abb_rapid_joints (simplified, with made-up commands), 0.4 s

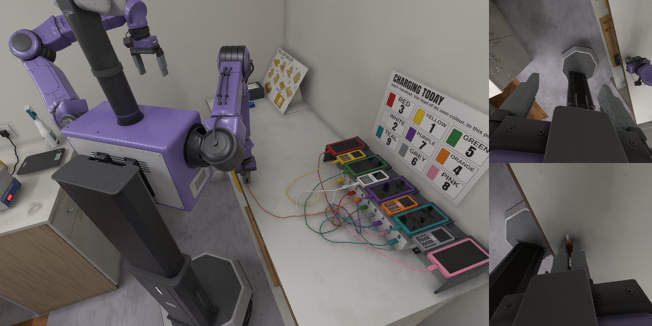R joints 123 -9 8 124 47 3 -66, 345 -185 15, 0 0 -100, 48 -88 0, 9. L joints 156 43 60 107 97 120 -167, 388 172 487, 0 0 -100, 0 -100 0, 94. Torso joints 834. Base. Camera -364 -493 828, 68 30 -67, 33 -94 -9
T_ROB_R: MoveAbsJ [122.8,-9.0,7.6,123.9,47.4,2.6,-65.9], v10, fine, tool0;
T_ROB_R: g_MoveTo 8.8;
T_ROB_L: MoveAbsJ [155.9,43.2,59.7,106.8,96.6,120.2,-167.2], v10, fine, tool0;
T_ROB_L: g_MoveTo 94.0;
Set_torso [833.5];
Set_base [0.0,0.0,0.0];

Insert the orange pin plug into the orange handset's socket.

T_ROB_R: MoveAbsJ [143.8,-16.2,6.5,133.8,52.9,-13.5,-55.3], v300, fine, tool0;
T_ROB_R: g_MoveTo 0.0;
